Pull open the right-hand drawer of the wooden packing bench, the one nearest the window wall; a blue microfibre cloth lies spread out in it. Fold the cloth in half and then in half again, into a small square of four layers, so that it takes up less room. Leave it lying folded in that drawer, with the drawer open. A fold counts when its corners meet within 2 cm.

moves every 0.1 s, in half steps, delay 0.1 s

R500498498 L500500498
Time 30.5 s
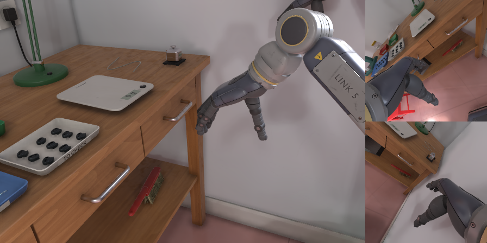C529 R581559475500600500410500543096t515488623i521606624m504606625r487607622l472604602e643568439 L521582389500600500590500457096t515512623i521394624m504394625r487393622l472396602e578574322

R500504498 L500504498
R502516498e500518500 L502516498e500516500
R502530498e502534502 L502532498e500534500
R500544498e499544496 L502544498e502542498
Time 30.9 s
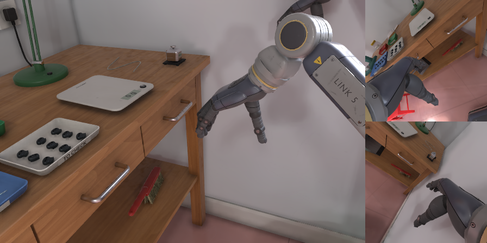C529 R581562475500600500410500543096t515488623i521606624m504606625r487607622l472604602e643570438 L521585389500600500590500457096t515512623i521394624m504394625r487393622l472396602e578575322

R500550498e496546487 L500550498e505542495
R500546498e497544490 L500548498e503542496
R503538496e500540500 L500538498e500540500
R502536498e502538502 L500536498e500540502
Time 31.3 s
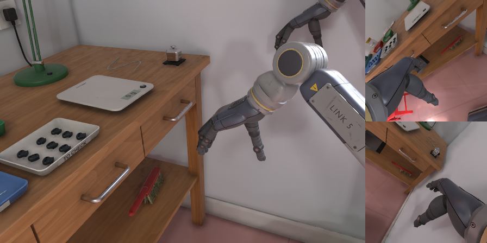C529 R581573475500600500410500543096t515488623i521606624m504606625r487607622l472604602e642580436 L521595389500600500590500457096t515512623i521394624m504394625r487393622l472396602e579584321

R500536498e501538504 L500536498e498540502
R500538498e500540502 L502538498e498540500
R500534498e501538506 L500534498e497540504
R502522498e503530519 L500522498e493536507
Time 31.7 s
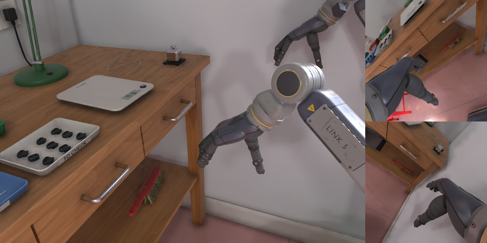C529 R581581475500600500410500543096t515488623i521606624m504606625r487607622l472604602e642588436 L521604389500600500590500457096t515512623i521394624m504394625r487393622l472396602e579593321

hold
hold
R500498498
hold
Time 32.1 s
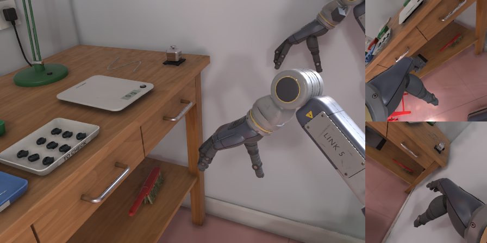C529 R581583475500600500410500543096t515488623i521606624m504606625r487607622l472604602e643592439 L521605389500600500590500457096t515512623i521394624m504394625r487393622l472396602e578598322

hold
L498498512503500505500t500494501i500506501m500507500r500507500l500505503
L494496527507502511500t500489501i500512501m500512500r500512500l500509505
L489494549511504520500t500488501i500514501m500512500r500512500l501509504
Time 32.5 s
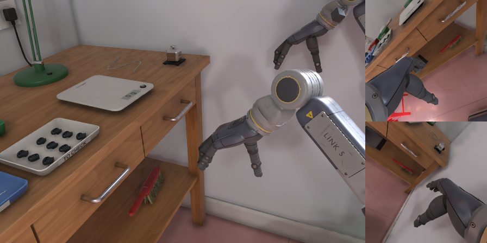C529 R581583475500600500410500543096t515488623i521606624m504606625r487607622l472604602e643592439 L520605391498600501590503457095t515508624i521399625m504398625r488398622l472398604e578598322

L484494568514506526500t500488500i500511500m500512500r500512500l501510504
L483492578518508529500t500488500i500511500m500512500r500512500l500508503
L482492582520508531500t500488500i500511500m500512500r500512500l500513502
L480492584520506533500t500488500i500511500m500512500r500512500l500514501
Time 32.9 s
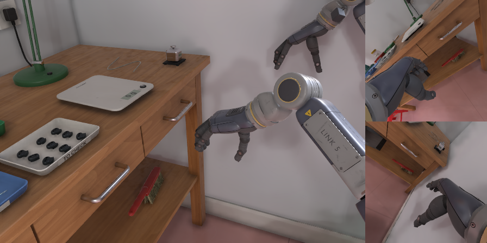C529 R581583475500600500410500543096t515488623i521606624m504606625r487607622l472604602e643592439 L516604407479597513585525454063t515492624i521415626m504414625r488414622l472411609e577598324

L480492584520506533500t500489500i500512500m500512500r500512500
L480492584522508531500t500490500i500507500m500511500r500511500l500508499
L480492584522508531500t500492500i500506500m500505500r500505500l500503500
L478492584520506533500t500497500m500503500r500503500l500504500
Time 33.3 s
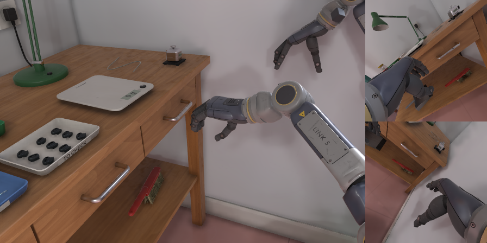C529 R581583475500600500410500543096t515488623i521606624m504606625r487607622l472604602e643592439 L511602426458586528574550455036t515479625i521428626m504429625r488429622l472426609e574597328

L480494584520506533500t500501500l500502500
L480498582520508531500t500496499i500504499m500503499
L479502578518506527500t500498500i500501500m500501500
L478510570515504522500
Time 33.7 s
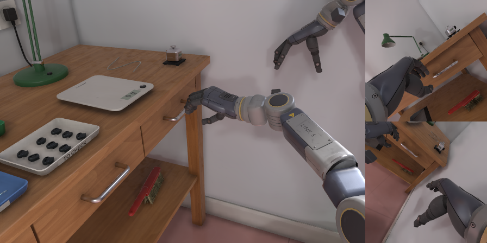C529 R581583475500600500410500543096t515488623i521606624m504606625r487607622l472604602e643592439 L505601445441570541557572460029t515476624i521432625m504431625r488430622l472428609e569595336

L481518560514502518500
L488516541510500514500
L493508523507500509500
L495504509
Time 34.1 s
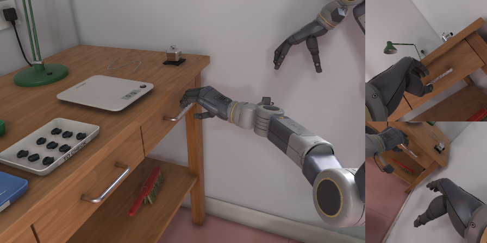C529 R581583475500600500410500543096t515488623i521606624m504606625r487607622l472604602e643592439 L501604457434558547547581466029t515475624i521431626m504431625r488430622l472428609e563590346

hold
hold
hold
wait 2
L501496496
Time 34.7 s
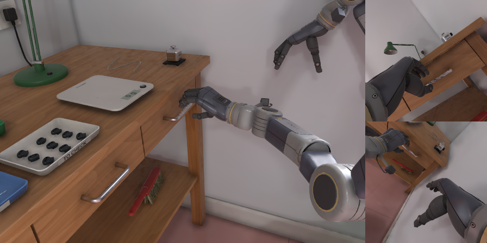C529 R581583475500600500410500543096t515488623i521606624m504606625r487607622l472604602e643592439 L501604458433557548547582467029t515475624i521431626m504431625r488430622l472428609e561589348

hold
L501498496
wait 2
L498502502t500499500i500501500r500501500l500501500
L491506505
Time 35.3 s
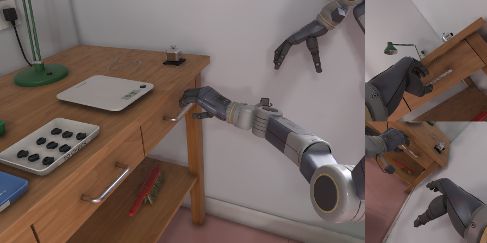C529 R581583475500600500410500543096t515488623i521606624m504606625r487607622l472604602e643592439 L501604458433557548547582467029t515475624i521431626m504431625r488430622l472428609e562589347

L482512510
L476518515
L475522519
L475522519
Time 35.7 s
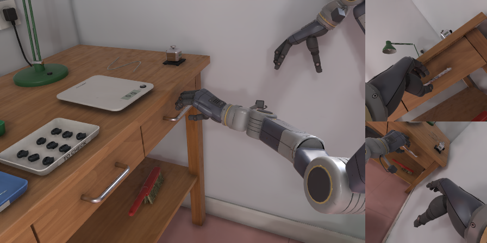C529 R581583475500600500410500543096t515488623i521606624m504606625r487607622l472604602e643592439 L497607460433557547547582467028t515475624i521432626m504431625r488431622l472429609e559587351

L480516511
L489508505
L496502501
hold
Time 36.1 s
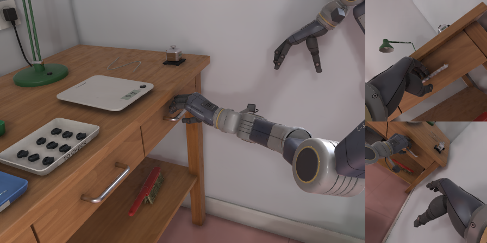C529 R581583475500600500410500543096t515488623i521606624m504606625r487607622l472604602e643592439 L493611464433557548547582467028t515475624i521432626m504431625r488431622l472429609e556583356

hold
Lt500496500i500505500m500504500r500504500l500504500
Lt500495500i500506500m500505500r500505500l500505500
Lt500495500i500506500m500505500r500505500l500505500
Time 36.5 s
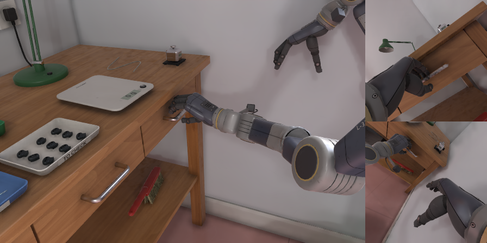C529 R581583475500600500410500543096t515488623i521606624m504606625r487607622l472604602e643592439 L493611464433557548547582467024t515473625i521434626m504433625r488433622l472431609e556582357

Lt500495500i500506500m500505500r500505500l500505500
Lt500496500i500506500m500505500r500505500l500505500
Lt500495500i500507500m500505500r500505500l500505500
Lt500495500i500507500m500505500r500505500l500506500
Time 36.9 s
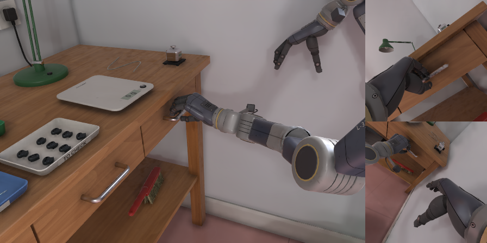C529 R581583475500600500410500543096t515488623i521606624m504606625r487607622l472604602e643592439 L493611464433557548547582467011t515467625i521441626m504440626r488440622l472438609e556582357

Lt500495500i500501499m500505500r500505500l500506500
Lt500495500m500506500r500505500l501506500
Lm500506500r500505500l501505500
Lt500493498i500508498m500501499r500506500l501502499
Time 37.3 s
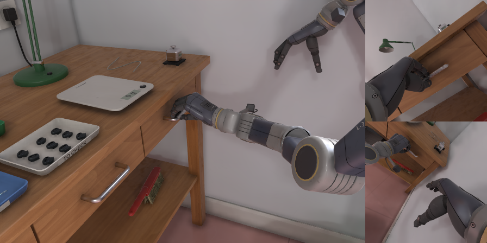C529 R581583475500600500410500543096t515488623i521606624m504606625r487607622l472604602e643592439 L493611464433557547547582467003t515462625i521442626m504446626r488446622l472444610e556582357

Lt502479491i499516495m500503497l501503499
Lt504467482i498522491m500506495r501505498l501504499
Lt504465480i498523489m501508495r501506497l501504499
L505498497t504466481
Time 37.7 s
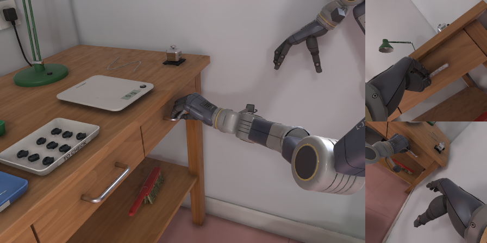C529 R581583475500600500410500543096t515488623i521606624m504606625r487607622l472604602e643592439 L492611464433557547546582466000t516459624i523445626m504448624r488450622l472444610e556582357

L509498495i497523490m501506497l501505498
L515496492
L533496484
L554496475
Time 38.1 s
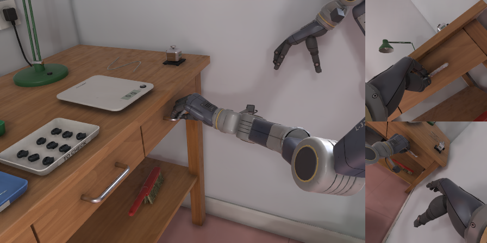C529 R580583475500600499410500543096t515488623i521606624m504606625r487607622l472604602e643592439 L493611464433557547546582466000t516458623i520444626m505448624r487450622l472443610e556583357

L576496464
L589496458
L593496457t503468482i499524488r501506497l502506498
L595496455
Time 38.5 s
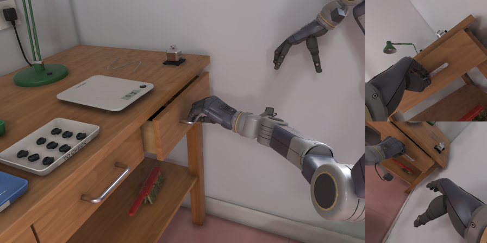C529 R581583475500600500410500543096t515488623i521606624m504606625r487607622l472604602e643592438 L507611457433557547546582466000t516459623i520444626m505448624r487450622l472443610e562589348

L597496455
L597496455
L597496455
L600496454
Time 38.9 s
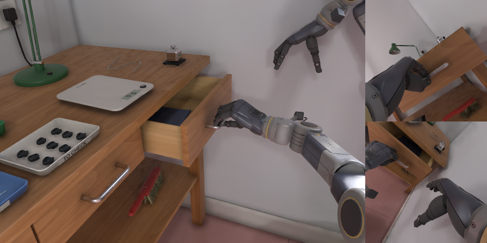C529 R580583475500600499410500543096t515488623i521606624m504606625r487607622l472604602e643592438 L525611448433557546546582466000t516459623i521445626m505448624r487450622l472443610e570595338

L600496454
L597496455
L597496455
L597496455t502468482i499523489m499505497r502506497
